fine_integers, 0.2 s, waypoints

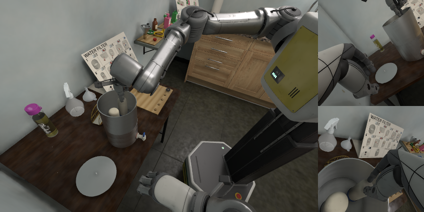R 752 -28 256, 0 1 -100, 35 -94 -1, 4, tips 16 36 134, 17 65 136, 7 47 80, -11 44 71. L 595 318 223, 34 -16 -93, -84 40 -38, 28, tips 15 -28 134, 25 -73 135, 7 -73 135, -11 -73 131. Base. Camera 624 433 710, -6 -68 -73, -100 0 9
75184,-2761,25609,-30819,-5560,-4,381,1615,3598,13411,1707,6507,13603,661,4690,8035,-1113,4350,7139,59492,31810,22276,-15465,24517,-4795,2811,1493,-2849,13417,2483,-7276,13525,687,-7284,13532,-1143,-7350,13142,0,0,0

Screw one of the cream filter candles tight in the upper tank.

75116,-2754,26260,-31073,-4695,59,458,1611,3630,13410,1657,6559,13525,673,4683,7943,-1119,4387,7087,59489,31668,22308,-15458,24525,-4791,2962,1448,-2772,13379,2485,-7247,13487,686,-7288,13529,-1155,-7438,13146,-43,5,5
